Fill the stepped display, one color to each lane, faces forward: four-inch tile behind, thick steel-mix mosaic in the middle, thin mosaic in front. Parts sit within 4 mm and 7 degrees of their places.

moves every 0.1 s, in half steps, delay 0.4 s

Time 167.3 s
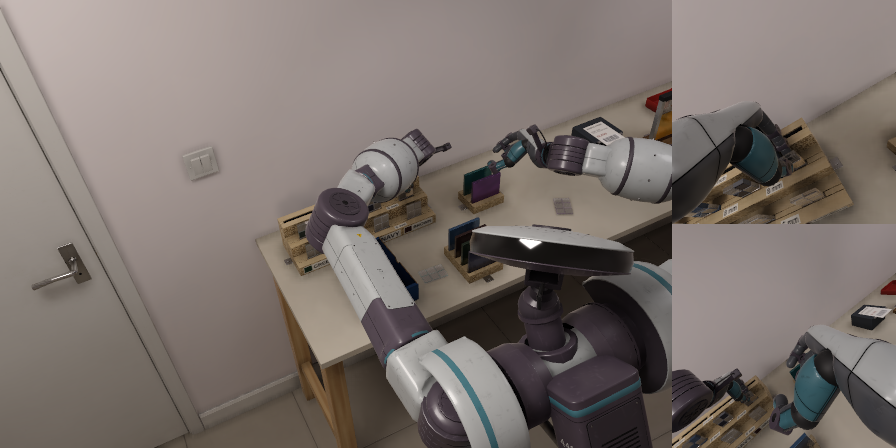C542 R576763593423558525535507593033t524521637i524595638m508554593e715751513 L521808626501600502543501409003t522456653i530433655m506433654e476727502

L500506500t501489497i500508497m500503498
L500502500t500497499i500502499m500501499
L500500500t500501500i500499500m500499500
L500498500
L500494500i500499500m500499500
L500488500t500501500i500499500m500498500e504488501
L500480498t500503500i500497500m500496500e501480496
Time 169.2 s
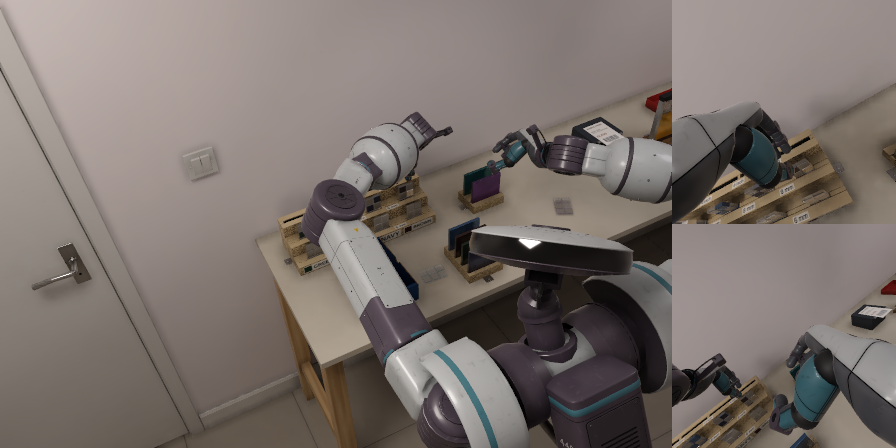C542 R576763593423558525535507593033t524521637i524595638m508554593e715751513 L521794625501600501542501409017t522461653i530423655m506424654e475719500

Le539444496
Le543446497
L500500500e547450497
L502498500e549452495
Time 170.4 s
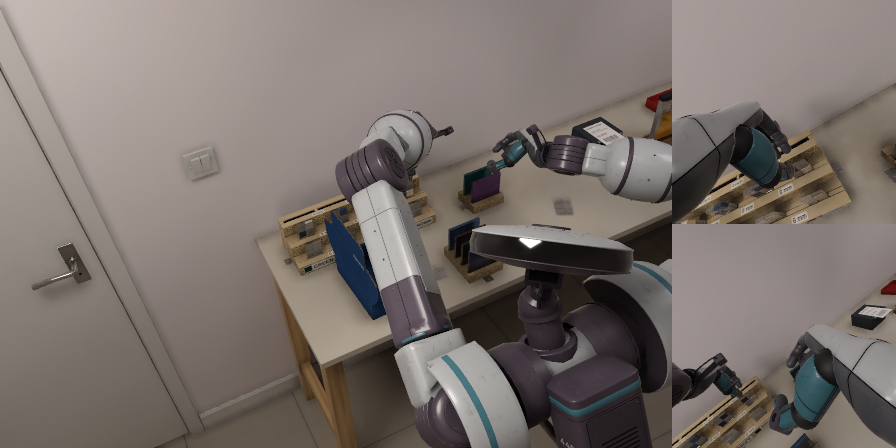C542 R576763593423558525535507593033t524521637i524595638m508554593e715751513 L521794625501600501543501410017t522461653i530423655m506424654e498694499

R502486500 L515500484503500496500
R500470500 L528502464504500490500e471480481
R500446498 L546500440506502485500e443480473
R498426498 L558500424507502481500e424486466
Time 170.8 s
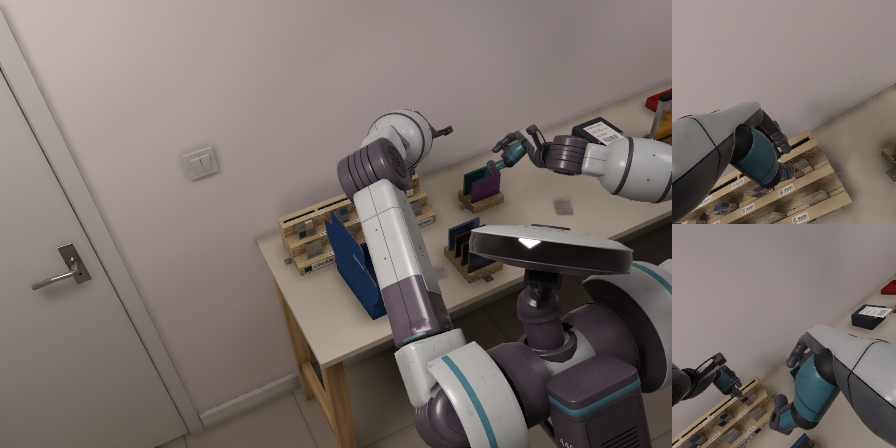C542 R576763593423558525535507593033t524521637i524595638m508554593e715751513 L521794625501600501543501410017t522461653i530423655m506424654e498694499

R498416498 L566500415510502477500e412500466
R500420500 L568502413510500477500e404520469
R502438502 L570506414508502477500e399544474
R500462502 L570506416508502477500e400566480
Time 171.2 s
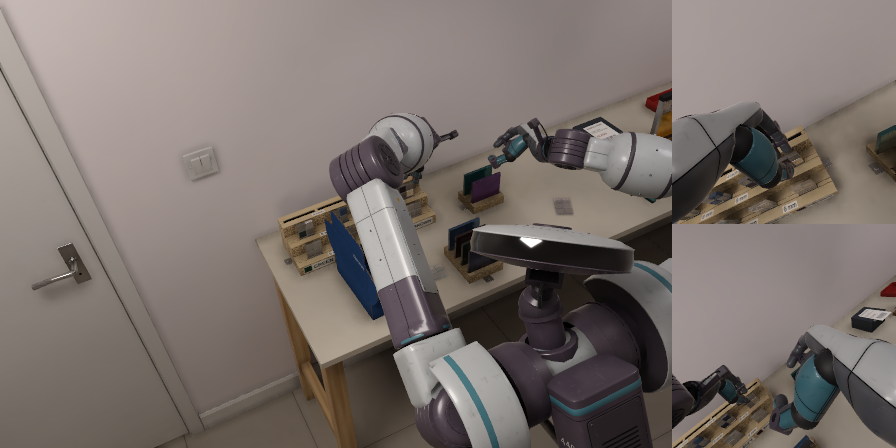C542 R577757593423558525535507593033t524521637i524595638m508554593e714750514 L527794618507600504542501409017t522461653i530423655m506424654e492690495

R500482502 L567506417508502477500e407578484
L563510421508502475500e429570487
L546528440508502475500
L528546462508502475500
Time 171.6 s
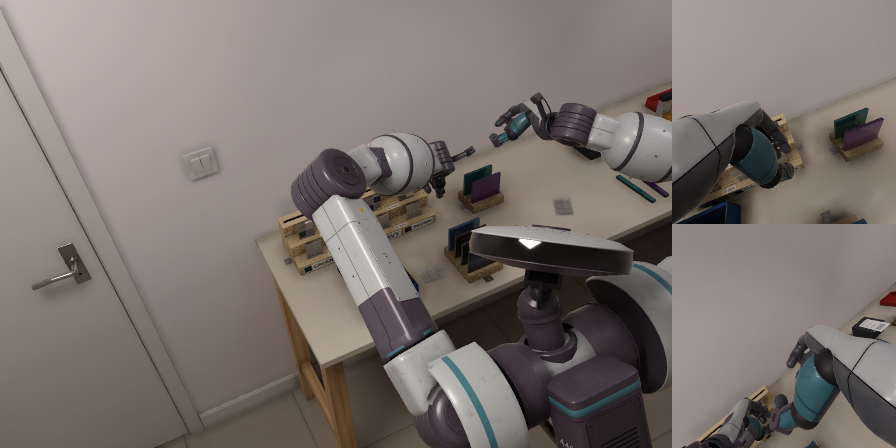C542 R576740593423558525535507593033t524521637i524595638m508554593e711747517 L543794599523597512542501409017t522461653i530423655m506424654e473693489

L511552481507502481500
L501544496504500484500e472556498
L498524502
L498508500
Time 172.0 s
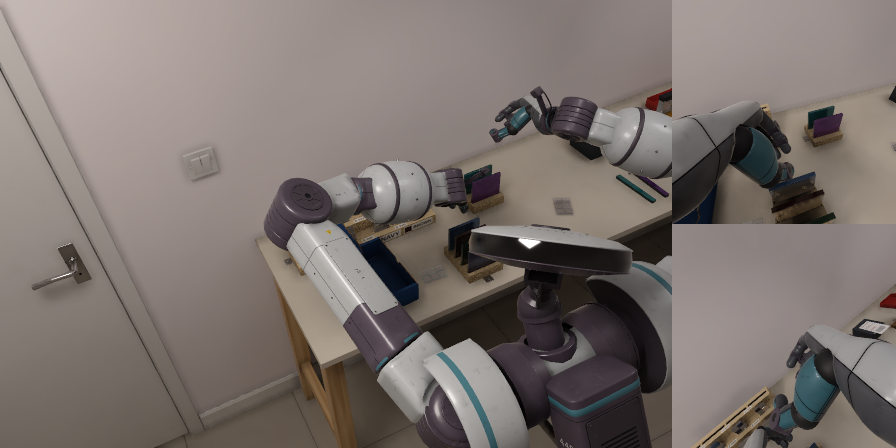C542 R576738593423558525535507593033t524521637i524595638m508554593e711746517 L556796583539590518541501409017t522461653i530423655m506424654e458707486

hold
hold
L500510500502500500500
L500520500504502501500
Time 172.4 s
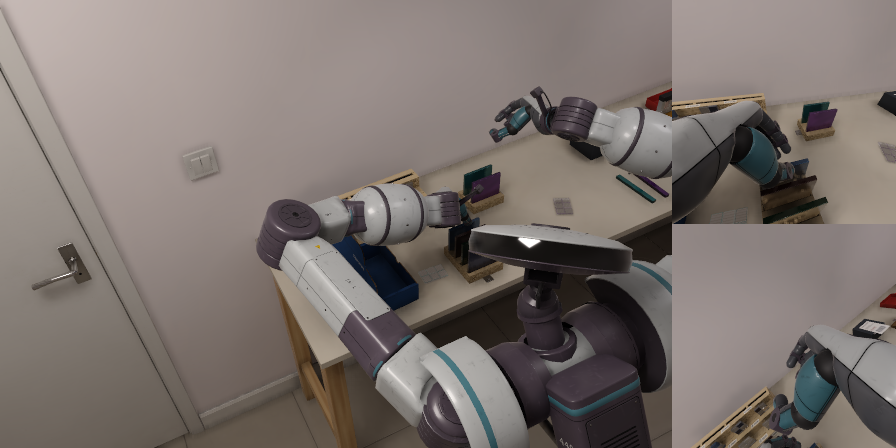C542 R576738593423558525535507593033t524521637i524595638m508554593e711746517 L558804581549585521541500409017t522461653i530423655m506424654e452719486

L500526500
L500526500e503518507
L500526498
L502522498
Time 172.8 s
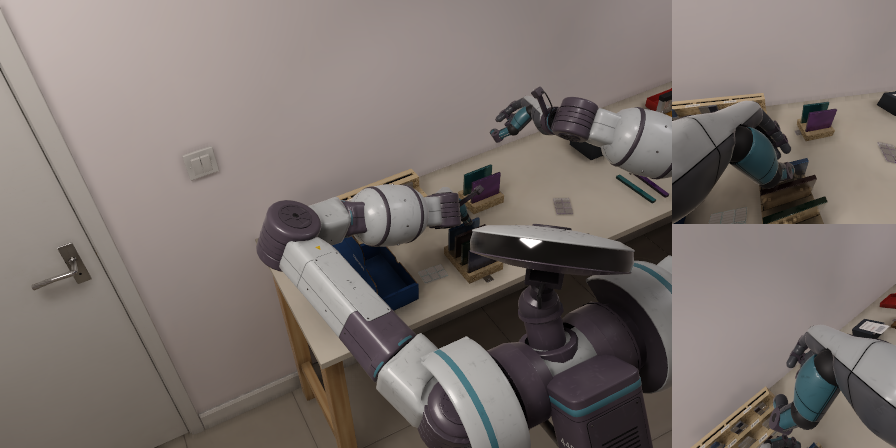C542 R577738593423558525535507593033t524521637i524595638m508554593e711746517 L558805581548585522541500409017t522461653i530423655m506424654e451720486

L500512500
hold
hold
hold
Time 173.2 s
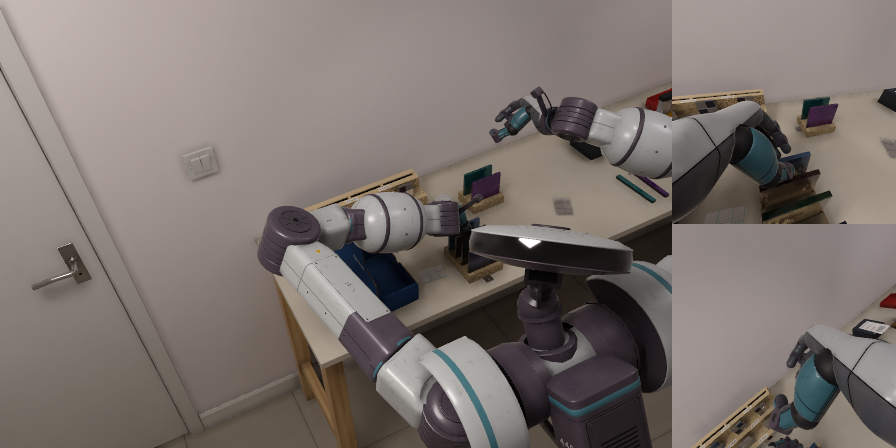C542 R576738593423558525535507593033t524521637i524595638m508554593e711746517 L558810581549585522540501408017t522461653i530423655m506424654e451724487

Rt500500501i500501502m500500501
Rt501494508i500509510m500501514
Rt501482515i502522516m499513539
Rt500472514i504529512m498548556
Rt499473507i506523505m498572546
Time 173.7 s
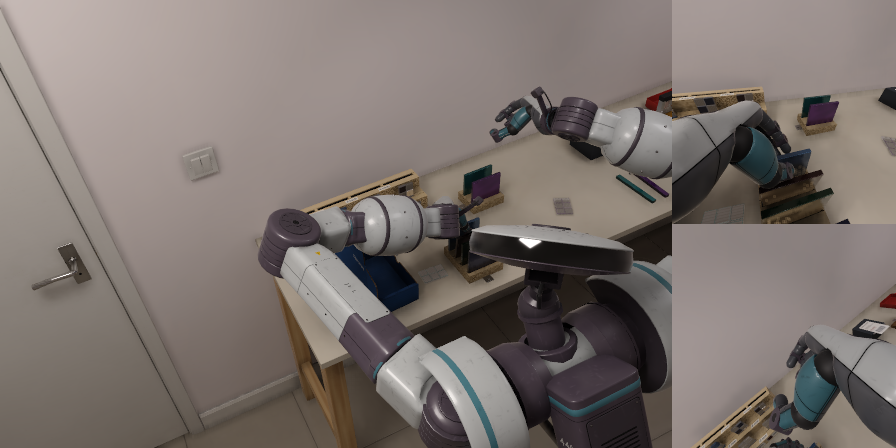C542 R576738593423558525535507593033t524521637i524595638m508554593e711746517 L558812581549584522540501408017t522461653i530423655m506424654e451726487

Rt500483501i505511500m499563522
Rt498493499i503504499m500530503
Rt498496499m500512499
Rm500504500
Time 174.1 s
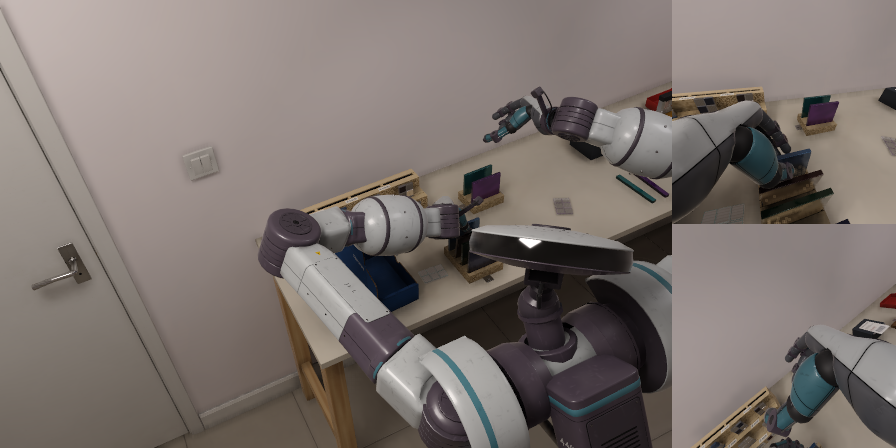C542 R576738593423558525535507593081t524499653i526622654m507580643e711746517 L558812581549584522540501408017t522461653i530423655m506424654e451726487

Rt499506501i500495501m500497500 Lt500499500i500503500m500502500
Rt499511501i500491501m500491500 Lt500496500i500506500m500505500
Rt499513501i500488501m500488500
Rt500512500i500489500m500488500 Lt499496500i500506500m500505500
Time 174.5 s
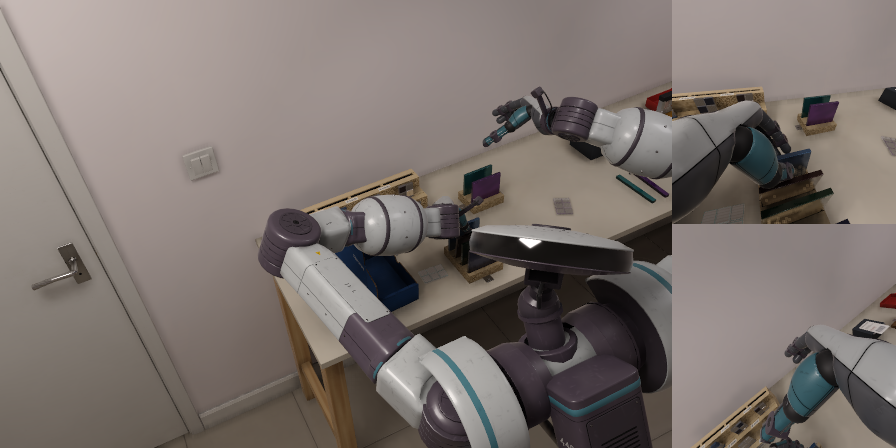C542 R576738593423558525535507593119t522487652i530629653m506628654e711746517 L558812581549584522540501408017t522461653i530423655m506424654e451726487

Rt500511500i500489500m500489500 Lt499496500i500506500m500505500
Rt500511500i500489500m500489500 Lt500496500i500506500m500505500
Rt500511500i500489500m500489500 Lt500499500i499502499m499500500
Rt500511500i500489500m500489500 Lt501490497i499506497m500502498
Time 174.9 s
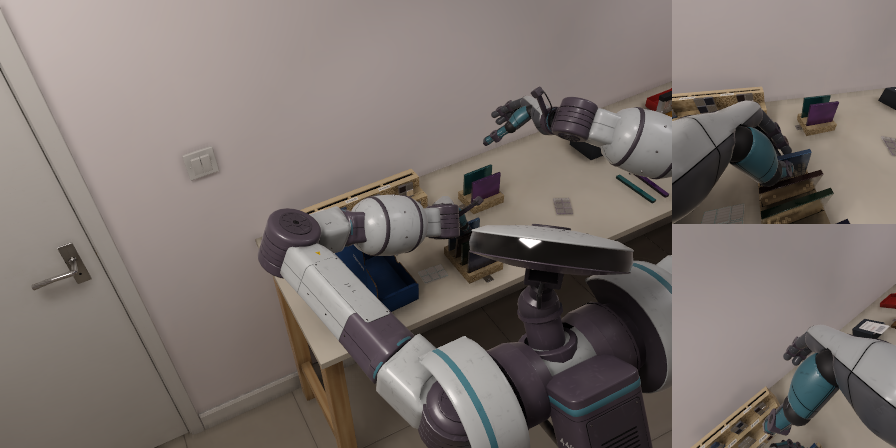C542 R576738593423558525535507593100t521498653i530618654m506619654e711746517 L558812581549584522540501408008t522457653i530429655m506428654e451726487

Rt500511500i500489500m500489500 Lt502481493i499511495m500504497
Rt500510500i500489500m500489500 Lt503476490i499516493m501507496
Rt500509500i500489500m500488500 Lt502478492
Rt500509500i500489500m500488500 Lt502478492i499517494m500508497
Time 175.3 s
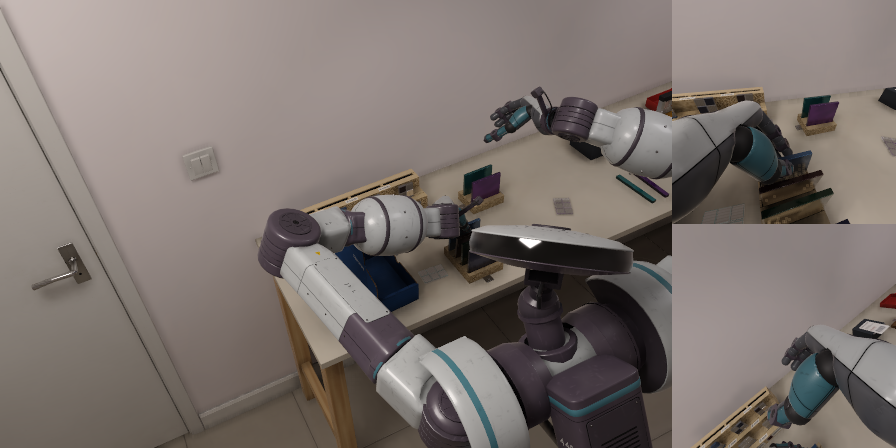C542 R576738593423558525535507593073t521512653i530605654m506605654e711746517 L558812581549584522540501408006t521457654i530432655m506431655e451725487

Rt500509500i500489500m500489500 Li500516494
Rt500509500i500489500m500489500
Rt500510500i500490500m500495500 L500500500500500502500
Rt500510500i500495500m500495500
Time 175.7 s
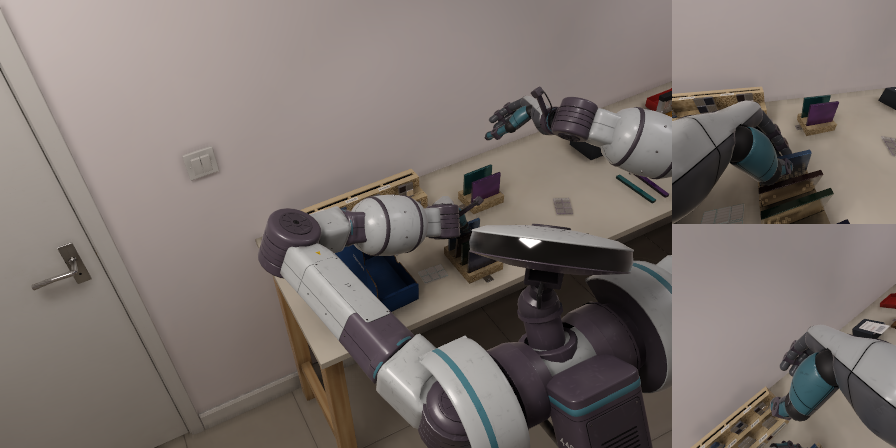C542 R576738593423558525535507593047t521523653i530591654m506591654e711746517 L558812581549584522540501408003t521455653i529432655m506431654e451726487

Rt500504500i500497500m500496500
Rt500503500
Rt500503499i500496499m500499499
Rt500501500i500499500m499500500
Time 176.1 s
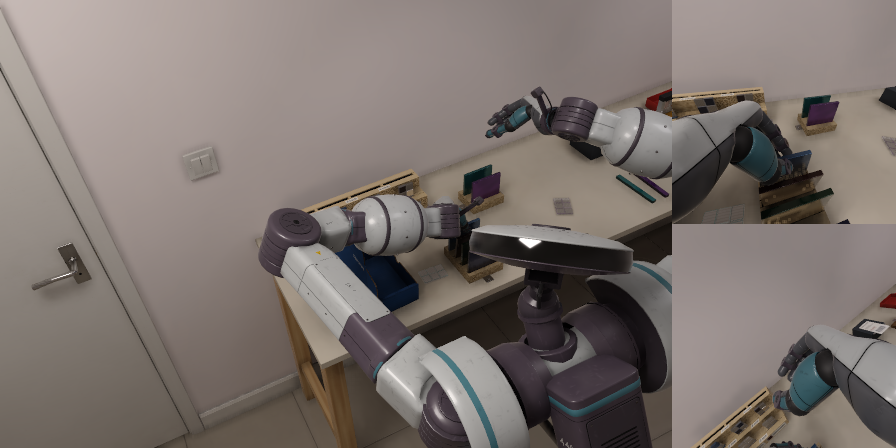C542 R576738593423558525535507593024t521535653i530578655m506580654e711746517 L558812581548585523540502408002t521455653i530433655m505432654e451725487

Rt500503500i500499500m500499500
Rt500507498i500497499m500497499
Rt499500500i500501500m500500501
Rt500498500m500501500
Rt500496501
hold
